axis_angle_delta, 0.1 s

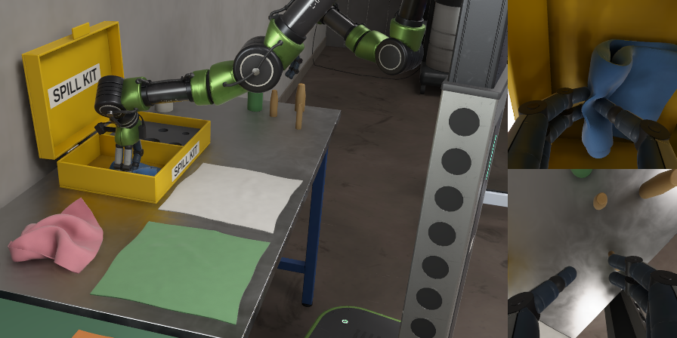R 485 -266 173, 0 0 -100, -62 -79 0, 37, tips 0 -27 145, 12 27 147, -12 27 146. L 615 325 38, 0 0 -100, 21 -98 0, 5, tips 0 11 143, 12 -11 145, -12 -11 146. Base. Camera -262 1413 713, 40 -81 -43, -89 -46 4

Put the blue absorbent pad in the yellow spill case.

right position: 0.0 0.0 0.0; gripper: 3.7; thumb: 0.0 0.0 0.0; index: 0.0 0.0 -0.1; middle: 0.0 0.0 0.0
left position: 0.0 0.3 0.0; gripper: 3.1; thumb: 0.0 1.5 0.3; index: 0.0 -1.2 0.1; middle: 0.0 -1.2 0.0
